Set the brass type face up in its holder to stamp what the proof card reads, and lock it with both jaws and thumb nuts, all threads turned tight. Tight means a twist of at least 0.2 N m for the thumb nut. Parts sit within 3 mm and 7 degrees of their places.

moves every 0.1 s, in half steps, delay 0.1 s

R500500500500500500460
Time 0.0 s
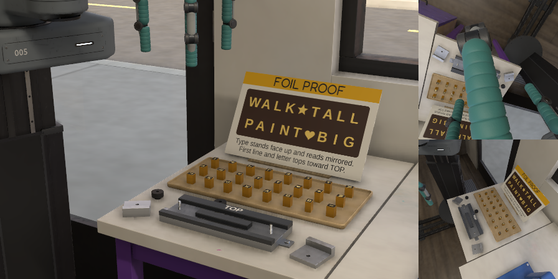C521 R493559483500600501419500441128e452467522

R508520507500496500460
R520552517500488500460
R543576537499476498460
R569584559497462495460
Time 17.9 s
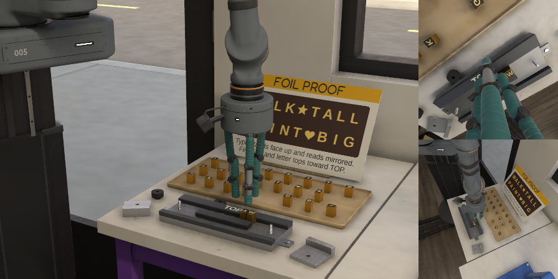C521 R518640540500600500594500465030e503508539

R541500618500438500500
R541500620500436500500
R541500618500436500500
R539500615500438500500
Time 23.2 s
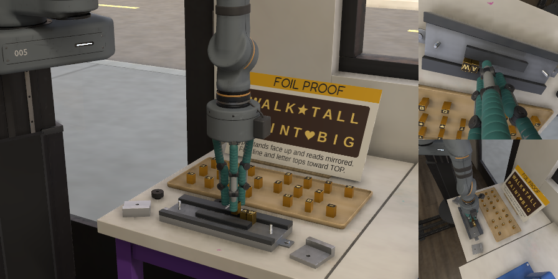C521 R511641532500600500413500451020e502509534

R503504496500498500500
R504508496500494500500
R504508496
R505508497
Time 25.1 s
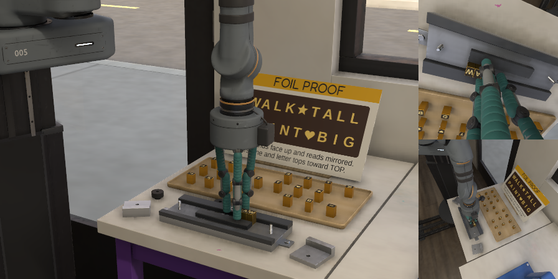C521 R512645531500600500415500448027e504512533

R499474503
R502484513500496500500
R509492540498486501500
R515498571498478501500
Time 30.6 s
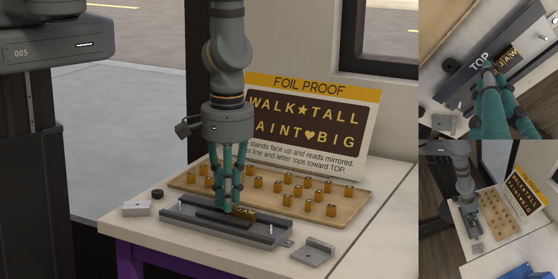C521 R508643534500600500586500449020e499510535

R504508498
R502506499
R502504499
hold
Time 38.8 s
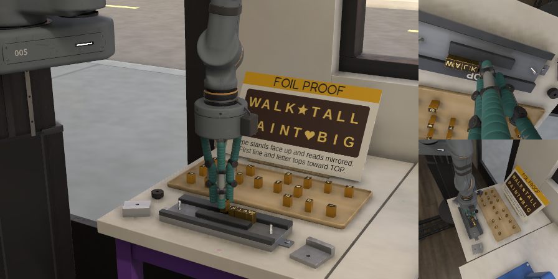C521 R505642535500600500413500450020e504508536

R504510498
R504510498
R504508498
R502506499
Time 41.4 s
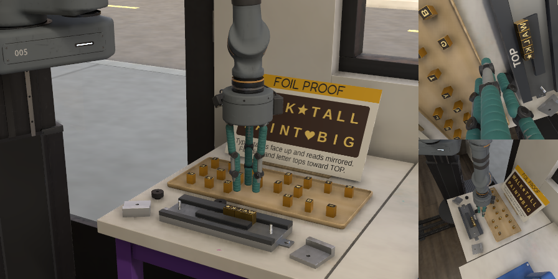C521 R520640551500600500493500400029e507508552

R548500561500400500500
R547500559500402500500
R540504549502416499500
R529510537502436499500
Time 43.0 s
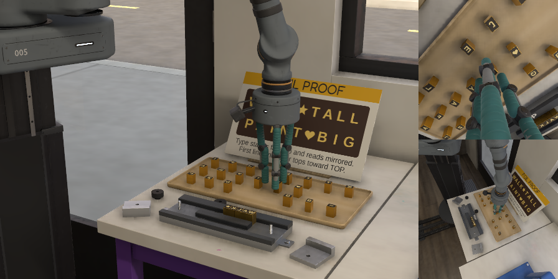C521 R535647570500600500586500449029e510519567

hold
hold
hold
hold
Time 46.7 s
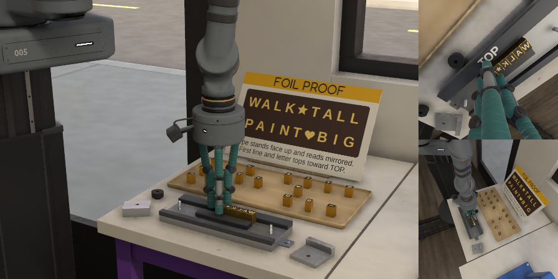C521 R504645536500600500586500449020e502511536

hold
hold
hold
hold
R500486500
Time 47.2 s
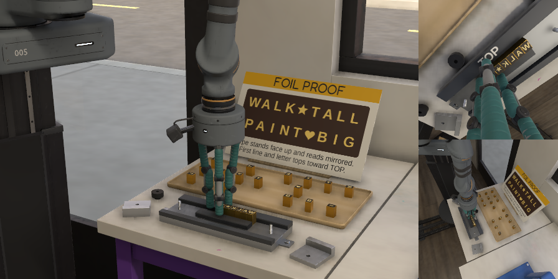C521 R504645536500600500586500449027e502511536

R500474500500500500504
R497474504
R497484513
R495492536500502500500
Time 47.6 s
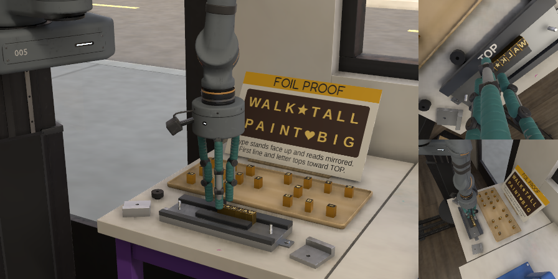C521 R504641536500600500586500449031e500507537

R490498565
R484500595500504500500
R481500614500504500500
R479500624500504500500
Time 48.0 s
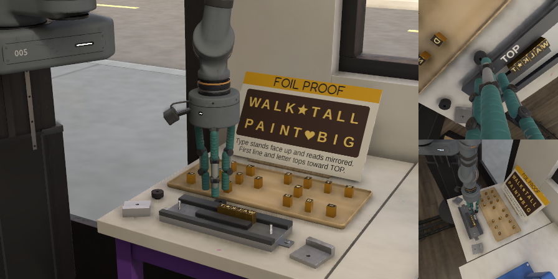C521 R501640550500600500585500448031e502506550

R478502627503504501500e507504631
R478502622503504501500
R478502618501504502500
R481506601
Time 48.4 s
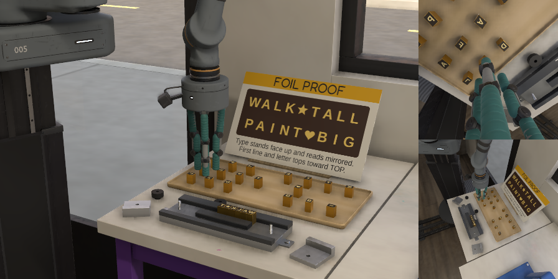C521 R497640577500600500583500445031e503507579

R487508578502502499500
R493512544
R497512517
hold
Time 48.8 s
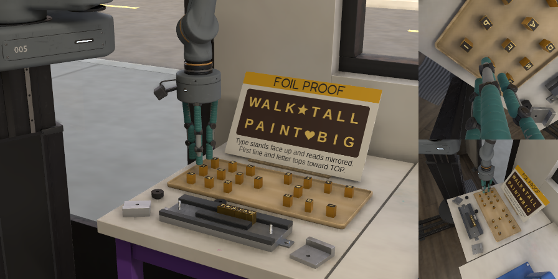C521 R493642594500600499582499443031e499508598

hold
R500500500
hold
R500502500
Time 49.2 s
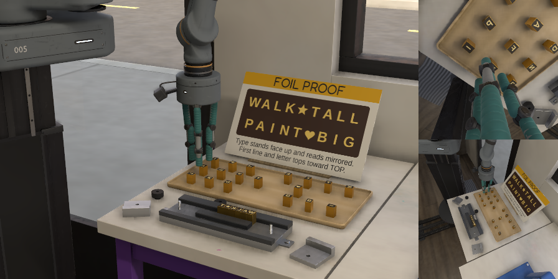C521 R493642595500600500582500443031e499509598

R502508499500502500500
R504516498
R502522499
R500522500500500500486
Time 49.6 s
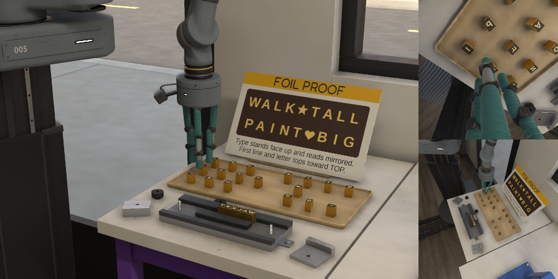C521 R494644594500600500582500443031e499511598

R500514500
hold
hold
R500500500
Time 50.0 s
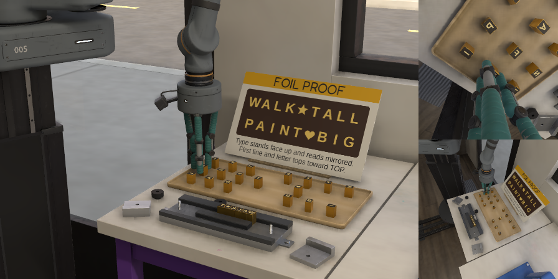C521 R494647594500600500582500443021e500515598

hold
hold
R500500500500500500506
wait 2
R500482500
R499464498
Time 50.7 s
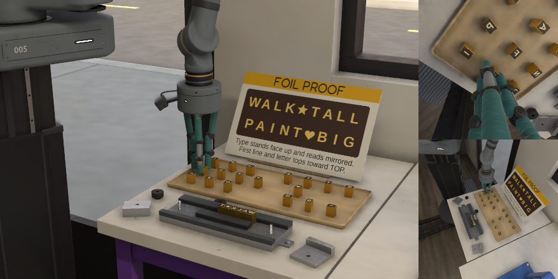C521 R494647594500600500582500443020e500515598

R499454494
R500456487
R502474463501498502500
R505492433
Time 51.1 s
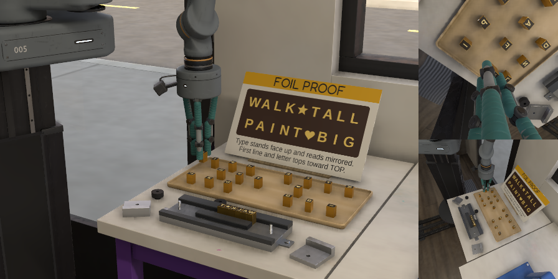C521 R494638592501600500582500443021e498505596

R510500399500496500500
R511500378500494500500
R510500370500496500500
R509500369497496499500
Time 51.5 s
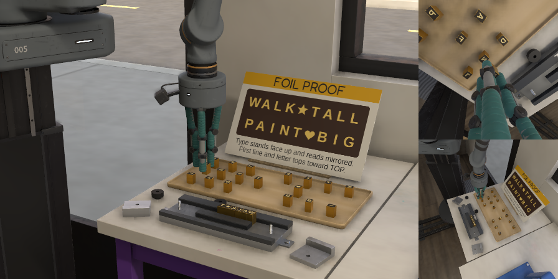C521 R496637569500600501584501446020e502504574

R509500378497496499500
R509500391497496499500
R511508419497496499500
R513516449
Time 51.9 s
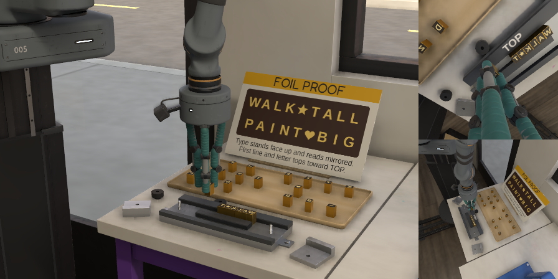C521 R498638544500600501586501448020e501504545

R511518477
R509516491
hold
R500502500
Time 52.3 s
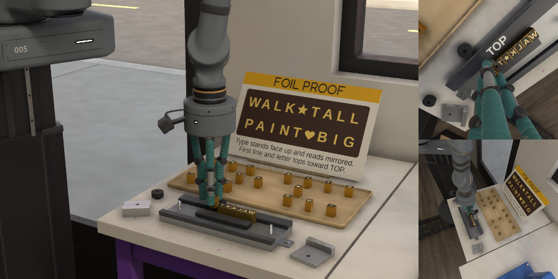C521 R500642539500600500586500449020e501508538

R500500500
hold
hold
R502502499
R502508499
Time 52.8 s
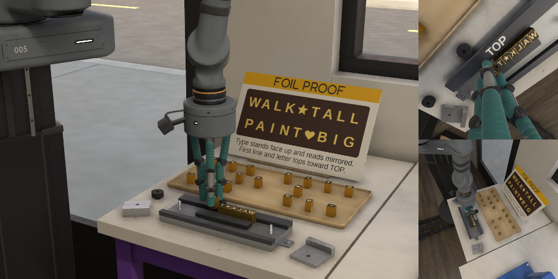C521 R500642539500600500586500449020e501508538

R504510498
R504510498
R504510498
R504508498
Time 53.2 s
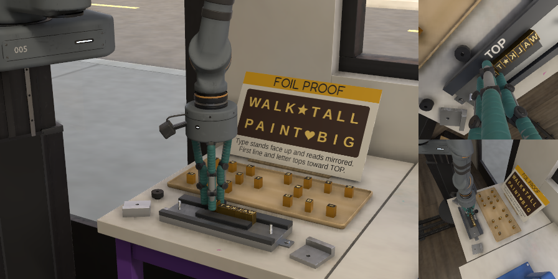C521 R500644538500600500586500449020e502510538

R502506499
R500504500
hold
hold
R500500500500500500510
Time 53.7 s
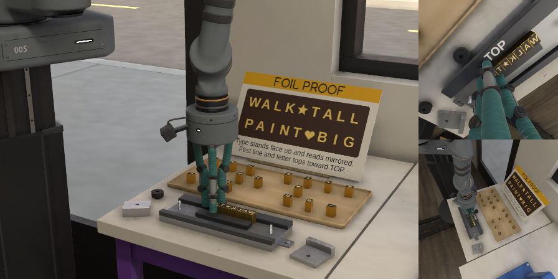C521 R501645538500600500586500449020e502512538

R500500500500502500506
hold
hold
hold
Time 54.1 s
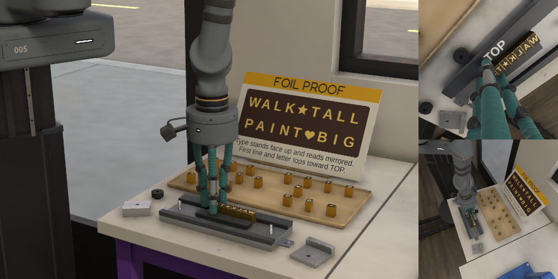C521 R501645538500600500585500448027e502512538

hold
R500486500
R500472500500500500504
R500474504500502500500
R504484512500508500500
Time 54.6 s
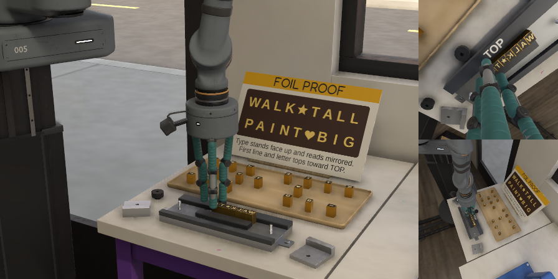C521 R501641538500600500585500448028e501508538

R515492535501528502500
R527498560501550502500
R538500591500574500500
R545500609500592500500
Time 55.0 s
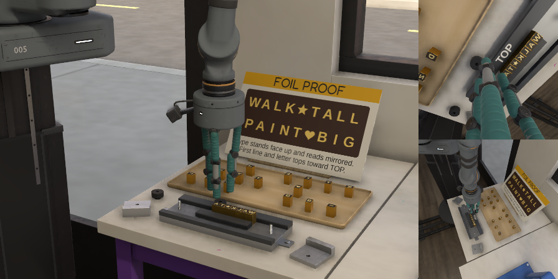C521 R505640548500600500567500426031e503506545

R548500619500598500500
R550500620502600499500
R549498617502598499500
R549498612502594499500
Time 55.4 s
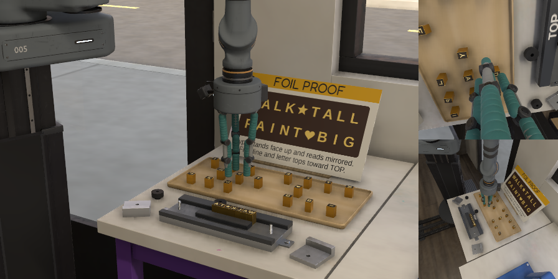C521 R515640574500600500499500400031e506507569

R542504599499580498500e500512585
R532510578499562498500
R519510544502540499500
R509510518502520499500
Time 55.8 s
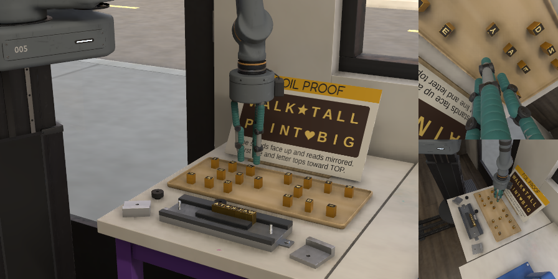C521 R523641593500600500447500415031e507510587

R504508507
hold
R500500500
hold
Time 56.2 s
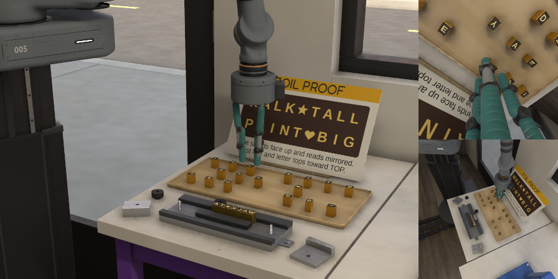C521 R524643595500600500442500418031e508512589

hold
R500508500
R498516501
R498522501
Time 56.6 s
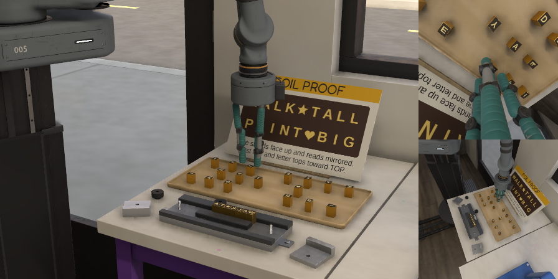C521 R524644594500600500443500418031e508512589

R501522502500500500486
R500516500
hold
hold
